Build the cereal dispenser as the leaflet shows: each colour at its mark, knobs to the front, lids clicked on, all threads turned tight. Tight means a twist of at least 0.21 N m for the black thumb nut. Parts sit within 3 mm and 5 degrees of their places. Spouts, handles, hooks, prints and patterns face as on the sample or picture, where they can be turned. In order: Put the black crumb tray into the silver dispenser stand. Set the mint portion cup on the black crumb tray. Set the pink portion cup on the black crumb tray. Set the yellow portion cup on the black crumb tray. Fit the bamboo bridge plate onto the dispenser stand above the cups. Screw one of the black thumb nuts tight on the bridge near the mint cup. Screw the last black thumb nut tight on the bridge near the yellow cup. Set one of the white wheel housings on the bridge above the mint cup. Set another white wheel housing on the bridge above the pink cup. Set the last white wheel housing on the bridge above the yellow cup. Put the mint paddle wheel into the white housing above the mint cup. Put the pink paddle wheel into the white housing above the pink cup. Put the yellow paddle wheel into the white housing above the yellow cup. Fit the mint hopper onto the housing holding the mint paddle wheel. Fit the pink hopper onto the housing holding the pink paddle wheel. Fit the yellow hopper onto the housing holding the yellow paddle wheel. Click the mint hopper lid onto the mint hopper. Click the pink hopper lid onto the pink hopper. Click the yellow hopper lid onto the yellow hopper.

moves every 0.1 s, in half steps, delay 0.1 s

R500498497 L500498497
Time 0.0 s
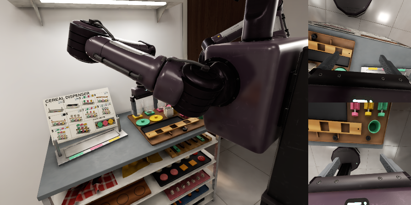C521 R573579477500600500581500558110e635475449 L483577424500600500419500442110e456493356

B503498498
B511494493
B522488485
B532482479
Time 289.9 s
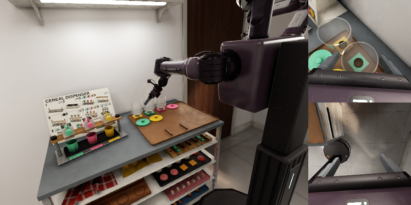C521 R673536537500600500586500552110e693464462 L477608538439577519530500595109e509529455

hold
hold
L499498496500500500479
hold
hold
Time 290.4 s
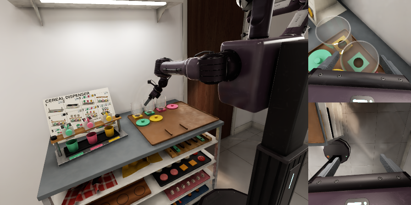C521 R673536537500600500586500552110e693464462 L477608538439577520531500595109e509529455

hold
hold
hold
L499498496502500499494
hold
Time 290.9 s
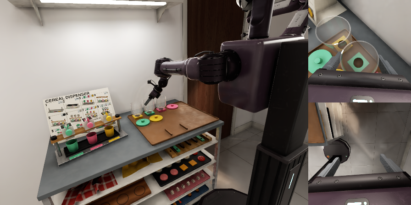C521 R673536537500600500586500552110e693464462 L477609538439577520531500595093e509529455

L500498497500500500500
hold
hold
L499484496
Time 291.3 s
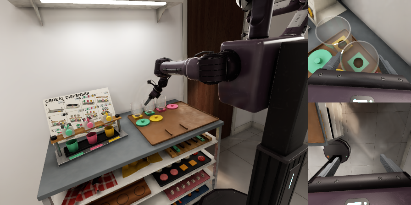C521 R673536537500600500586500552110e693464462 L477608538439577520531500595093e509529455

L499468496
L499440496
L499414496500498500500
L497398492
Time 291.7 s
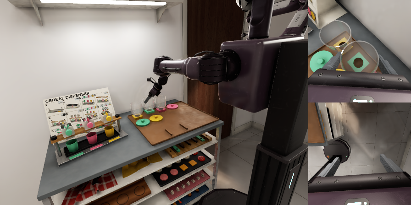C521 R673536537500600500586500552110e693464462 L477602538439577520531500595093e508526454

L496392491500498500500
L493390487500498500500e504438495
L492390486500496500500e514426495
L492392481e516422491
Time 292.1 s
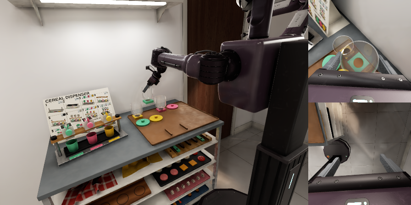C521 R673536537500600500586500552110e693464462 L476579537439577519530500595093e506514452

L488394477500496500500e517424485
L483394470e514424475
L480396462500498500500e514426472
L473404453500496500500e510430463
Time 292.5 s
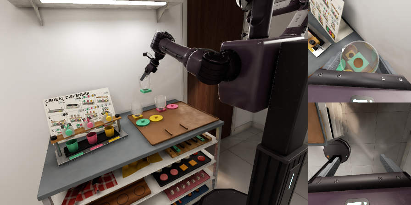C521 R673536537500600500586500552110e693464462 L474555533438577518528500596093e508496448

L466412443e500438456
L460426431500496500500e486448443
L451446419e476458433
L445472411500496500500e473464426
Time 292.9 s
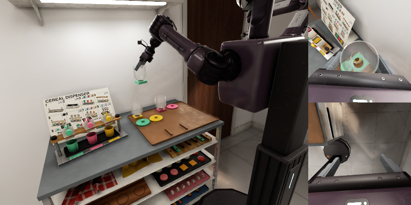C521 R673536537500600500586500552110e693464462 L467536521438577516525500597093e507481437

L445494407e465480421
L444510405500496500500e457498420
L442518406
L440522410500496500500
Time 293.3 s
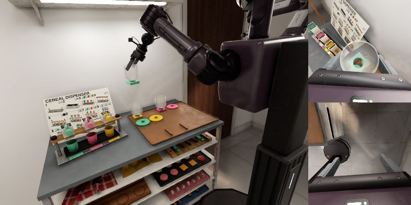C521 R673536537500600500586500552110e693464463 L455534502438577515523500597093e499476418

L438522414
L433522415500496500500
L432522416
L430522420500498500500
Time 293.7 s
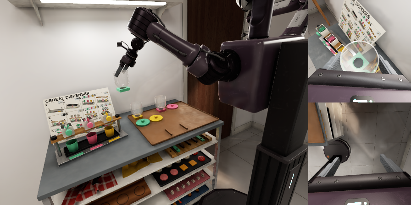C521 R673536537500600500586500552110e693464463 L440539483437577514521500598093e490482401

L428520421500496500500e473548443
L425520424e474556450
L421520429498496501500e477562455
L419522433e482560461
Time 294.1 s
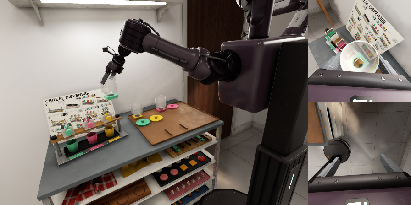C521 R673536537500600500586500552110e693464463 L424544466438577512519500598093e484492386

L417522434501498502500e487552468
L417520437501498502500e490548475
L417518439501496502500e492538489
L415520441e494530495
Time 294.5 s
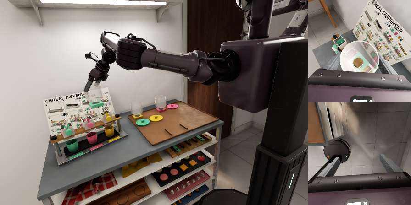C521 R672536537500600500586500552110e693464463 L405550452437577511517500599093e480505378

L416520442500498500500e495520504
L416520442e493512515
L417522447501498502500e495510521
L425530451
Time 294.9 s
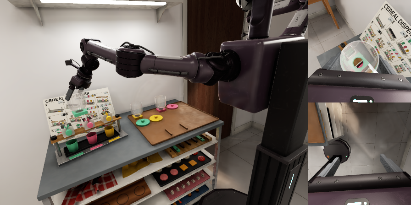C521 R672536537500600500586500552110e693464463 L385555439437577510515500599093e479510378

L436534460
L460530475500500503500
L485522489
L499510498
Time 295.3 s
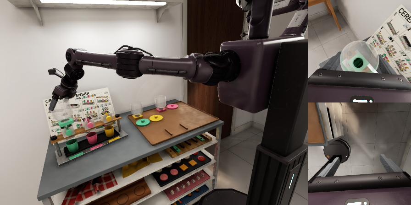C521 R672535537500600500586500552110e693464463 L371563429437577509514500599093e478512383

hold
hold
hold
hold
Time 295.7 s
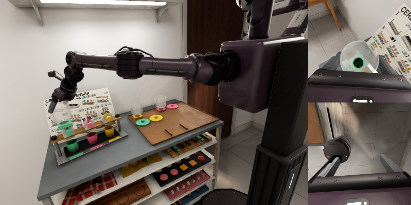C521 R672535537500600500586500552110e693464463 L370565429436577509514500599093e478512383

hold
L506496501
L507496503
L507494503
hold
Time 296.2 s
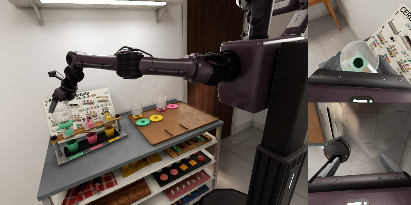C521 R672536537500600500586500552110e693464463 L370565430436577509514500599093e478512383

L504496499
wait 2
L505500496
L506502498
L506504498
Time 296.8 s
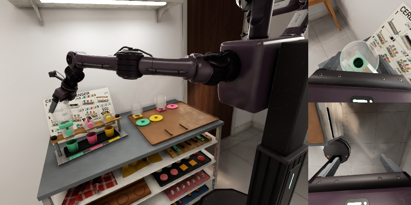C521 R672535537500600500586500552110e693464463 L371565430436577509514500599093e478513383

L504506499
L503508498
L504508499
L504508499
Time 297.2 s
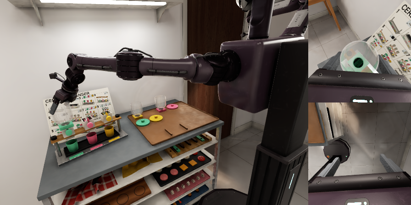C521 R672535537500600500586500552110e693464463 L371567430436577509514500599093e478513383

L503508498
L503508498
L504506499
hold
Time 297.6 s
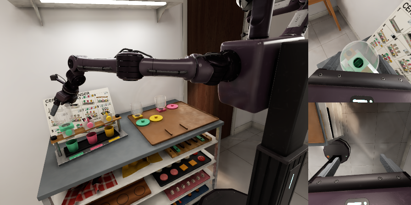C521 R673535537500600500586500552110e693464463 L371569430436576509514500599093e478514383

L502498499
hold
hold
hold
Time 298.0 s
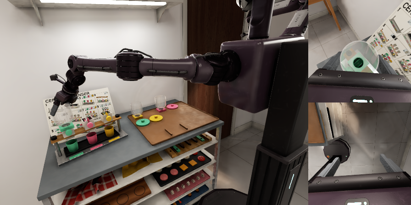C521 R672536537500600500586500552110e693464463 L371569430436577509514500599093e478514383

hold
hold
L504498499500500500512
hold
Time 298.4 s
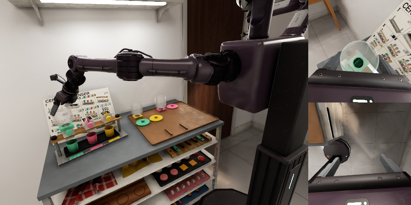C521 R672535537500600500586500552110e693464463 L371569430436576509514500599093e478514383

hold
hold
hold
hold
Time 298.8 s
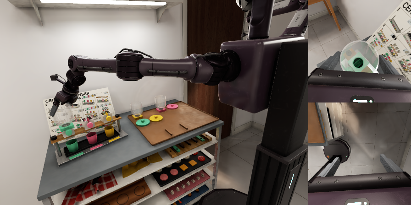C521 R672536537500600500586500552110e693464463 L371569430436577509514500599105e478514383

hold
L503488498
L504474499
L506452501500502500500
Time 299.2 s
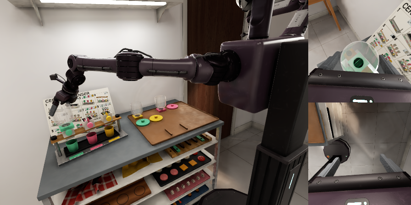C521 R672535537500600500586500552110e693464463 L371568430436577509514500599105e478514383

L510432503500502500504
L525430517499502498500
L544442537499502498500
L563466556500504497500
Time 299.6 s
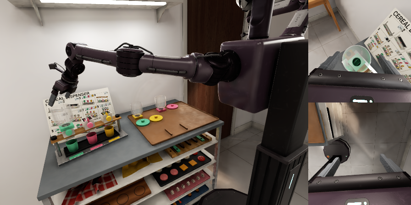C521 R672535537500600500586500552110e693464463 L374555433437577510516500599105e478510383

L574488568500506497500
L579504569499506496500
L580512570499506496500
L579520571499506496500e500490517
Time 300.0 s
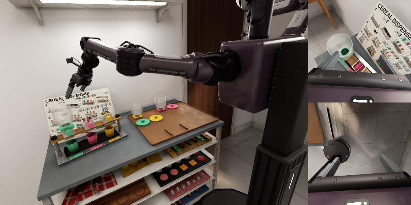C521 R672536537500600500586500552110e693464463 L390553447439578512520500598109e479509382

L579524571499508496500
L579524569498508494500
L579526569498508494500
L578524570499508496500
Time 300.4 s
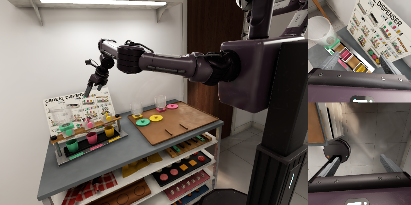C521 R673536537500600500586500552110e693464463 L407559463443581514525501597109e478508386

L578526570499508496500
L578524570500508493500e502488548
L578524570498508494500e506484553
L576524568499508496500
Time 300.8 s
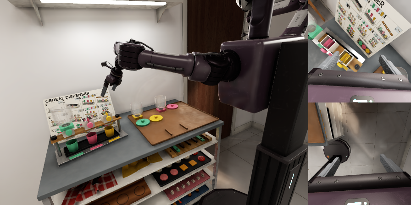C521 R673536537500600500586500552110e693464463 L424565479447583517531500595109e478506394

L579526569499510496500
L576526568498510494500
L576526568498508494500
L576526568499508496500
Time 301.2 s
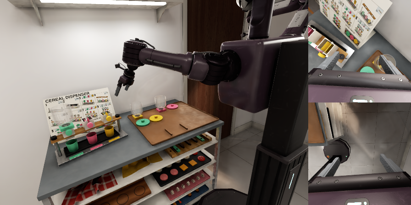C521 R673536537500600500586500552110e693464463 L441571495451585519537500593109e480505406

L576524568499508496500e522496568
L576524568498508494500
L576524568498508494500
L576526568499508496500
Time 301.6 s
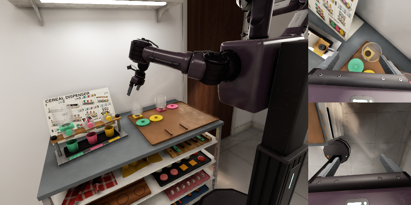C521 R673536537500600500586500552110e693464463 L458577510455587521542500591109e485505421

L575526566499508496500
L575524566498508497500
L575524566498508497500
L576526568499508496500
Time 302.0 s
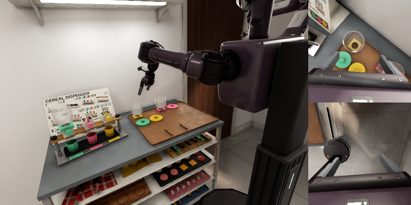C521 R673536537500600500586500552110e693464462 L474583526459589521548501588109e493507437

L575526566499506496500
L575526566499506498500
L574528565499506498500
L568534560500506497500
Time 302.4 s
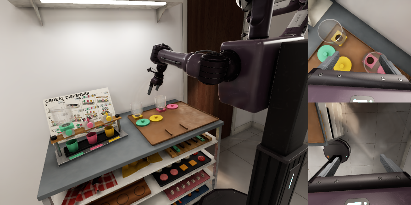C521 R673536537500600500586500552110e693464462 L491589541463590522552501585109e506512452

L558540552500504497500
L539536533
L521530515
L504516502
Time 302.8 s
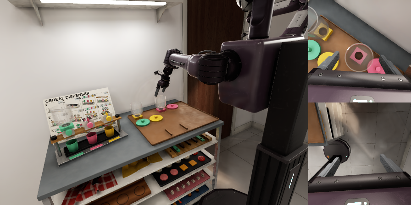C521 R673536537500600500586500552110e693464462 L503597552464591522554500584109e523520463

L499506496
hold
hold
hold
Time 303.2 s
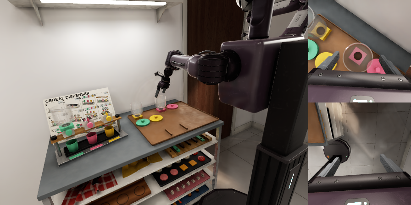C521 R673536537500600500586500552110e693464462 L503599552464591523554500584109e525522463

hold
L498498494
L497498490
L496498488
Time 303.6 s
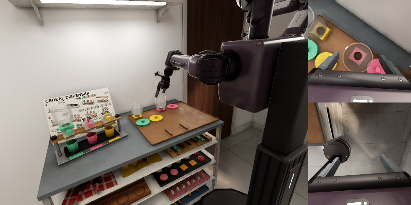C521 R673536537500600500586500552110e693464462 L503599552464591523554500584109e525522463

hold
hold
hold
L501510494
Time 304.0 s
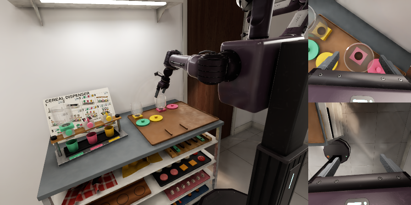C521 R673536537500600500586500552110e693464462 L502599551464591523554500584109e524521463

L498520494
L498532494
L499538496
L501536494
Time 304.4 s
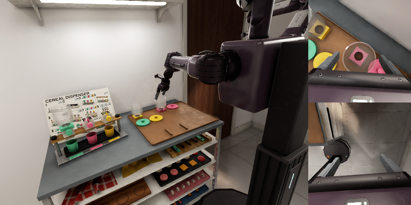C521 R673536537500600500586500552110e693464462 L502605551464591523554500584109e524524463

L499524496
hold
L500500493
L500498493500500500479
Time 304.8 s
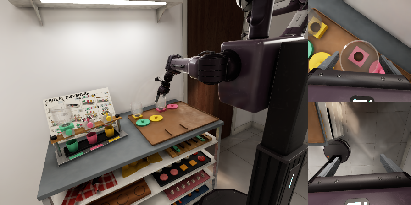C521 R673536537500600500586500552110e693464462 L502609551464591523554500584109e526527464

hold
hold
hold
hold
